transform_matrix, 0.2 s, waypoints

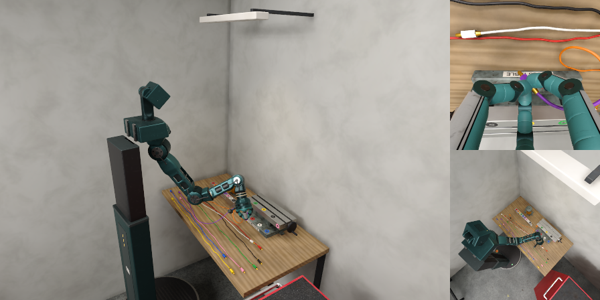R 435 -332 954, 28 2 -96, 55 82 18, 0, tips 0 1 145, 10 5 150, -9 5 151. Base. Camera -559 -1319 1940, 59 71 -37, 77 -64 2
matrix: -0.788 0.549 0.279 0.435 0.577 0.816 0.022 -0.332 -0.215 0.179 -0.960 0.954; gripper: 0.000; thumb: 0.000 0.001 0.145; index: 0.010 0.005 0.150; middle: -0.009 0.005 0.151
base: 0.000 0.000 0.000

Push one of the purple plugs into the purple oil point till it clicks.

matrix: -0.731 0.571 0.373 0.466 0.659 0.732 0.173 -0.306 -0.174 0.373 -0.911 0.954; gripper: 0.047; thumb: 0.000 0.023 0.126; index: -0.030 -0.018 0.107; middle: 0.032 -0.018 0.106
